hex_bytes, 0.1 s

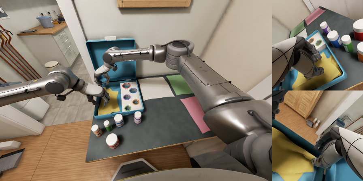R -231 439 489, -1 100 0, -99 0 -17, 26, tips 15 29 134, 25 72 136, 7 71 136, -12 72 132. L -206 440 315, 1 100 0, -99 1 -17, 26, tips 15 -30 134, 25 -71 135, 7 -71 135, -12 -72 132. Base. Head -12 46. Camera 542, 0 72 69, 100 0 0

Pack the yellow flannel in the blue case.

8207A17CF800800800BF98008008008008008008008008008008008008067E17CC800800800C08800800800800800800800800800800800800800800800800800
